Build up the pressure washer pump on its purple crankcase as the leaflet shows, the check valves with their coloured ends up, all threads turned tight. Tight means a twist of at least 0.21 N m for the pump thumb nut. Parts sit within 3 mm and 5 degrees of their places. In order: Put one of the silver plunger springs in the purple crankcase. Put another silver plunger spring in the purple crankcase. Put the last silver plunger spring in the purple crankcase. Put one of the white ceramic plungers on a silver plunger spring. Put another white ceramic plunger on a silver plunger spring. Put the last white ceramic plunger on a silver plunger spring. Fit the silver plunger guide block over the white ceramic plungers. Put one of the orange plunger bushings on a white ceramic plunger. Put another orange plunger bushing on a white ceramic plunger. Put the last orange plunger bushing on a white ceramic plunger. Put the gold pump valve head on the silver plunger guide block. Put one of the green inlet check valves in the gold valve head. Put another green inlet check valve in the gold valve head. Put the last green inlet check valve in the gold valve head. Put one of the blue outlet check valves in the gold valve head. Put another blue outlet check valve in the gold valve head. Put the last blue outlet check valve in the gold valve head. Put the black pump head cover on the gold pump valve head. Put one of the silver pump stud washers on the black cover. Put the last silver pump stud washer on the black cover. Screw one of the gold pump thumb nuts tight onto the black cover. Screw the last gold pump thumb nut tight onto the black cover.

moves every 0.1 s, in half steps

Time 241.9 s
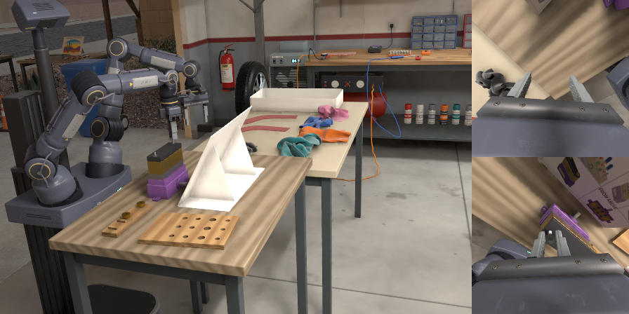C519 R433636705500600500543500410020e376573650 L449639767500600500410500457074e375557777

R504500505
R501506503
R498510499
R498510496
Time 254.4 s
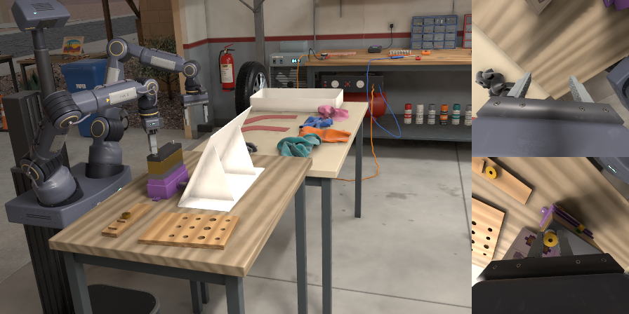C519 R419637671500600500467500594026e365581614 L449639767500600500410500457074e375558777

R494498499
R495498497
R493498496
hold
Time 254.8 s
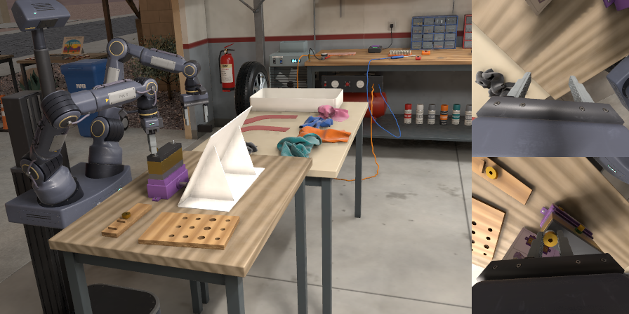C519 R418637670500600500467500594026e364581613 L449639767500600500410500457074e375558777

R496498495
R497498493
hold
R499500497
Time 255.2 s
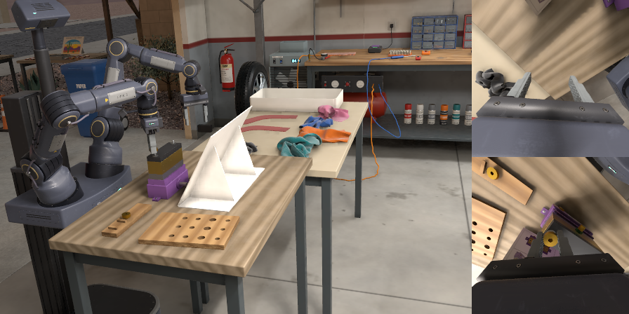C519 R418637670500600500467500594026e364581613 L449639767500600500410500457074e375557777

hold
R499500502
hold
hold
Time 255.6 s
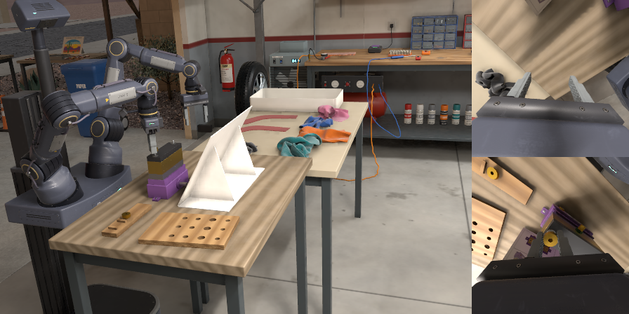C519 R418637670500600500467500594026e364581614 L449639767500600500410500457074e375557777

hold
R497502501
R497506501
R497508501
R498498499
hold
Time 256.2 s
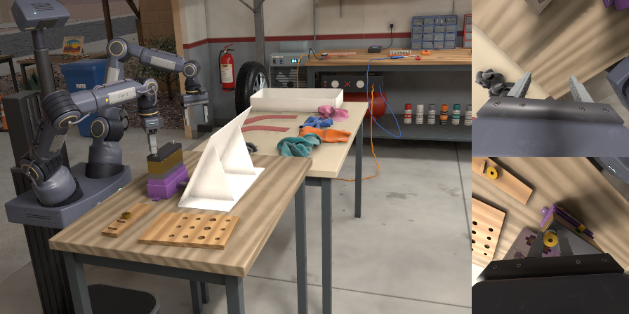C519 R419637670500600500467500594026e364581614 L449639767500600500410500457074e375558777

R497500501
hold
hold
R497498498
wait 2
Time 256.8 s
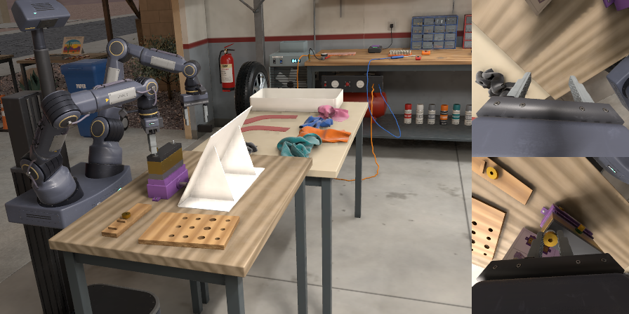C519 R418637670500600500467500594026e364581614 L449639767500600500410500457074e375558777

R499498502
R499500502
R498504499
R497506498
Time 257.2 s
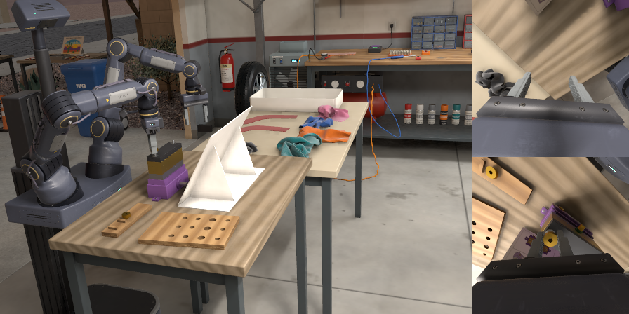C519 R419638670500600500467500594026e365581614 L449639767500600500410500457074e375558777

R497508498
hold
R498502499
hold
hold
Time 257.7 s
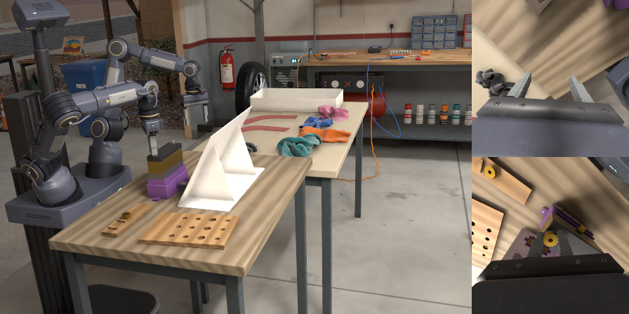C519 R419639670500600500467500594026e365581613 L449639767500600500410500457074e375557777

R497498501500546500500
R497498501500590500500
R499500502500608500500
R499500502500608500500
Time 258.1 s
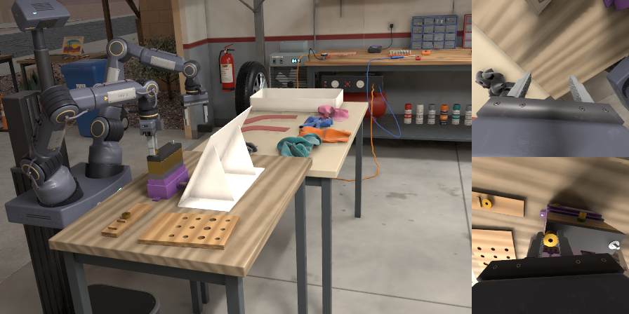C519 R419639671500600500519500598026e362577617 L449639767500600500410500457074e375557777

R499500502500608500500e489478519
R500498500500606500500
R500498500500606500500
R500500500500608500500
